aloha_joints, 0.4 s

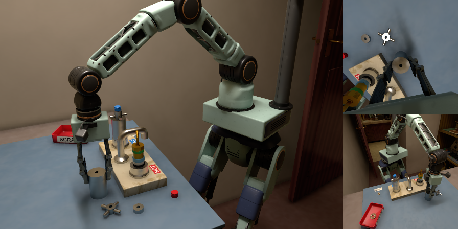R joints 6 46 -3 78 2 57 112, 615 -77 84, -1 0 -100, 86 -51 -1, 49. Torso joints 364. Base. Camera 992 601 581, -66 -65 -39, -70 71 0
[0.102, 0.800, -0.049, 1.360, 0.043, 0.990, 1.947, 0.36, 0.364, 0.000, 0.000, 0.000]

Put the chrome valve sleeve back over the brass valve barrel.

[0.110, 0.718, -0.036, 1.328, 0.027, 1.103, 1.859, 0.29, 0.364, 0.000, 0.000, 0.000]
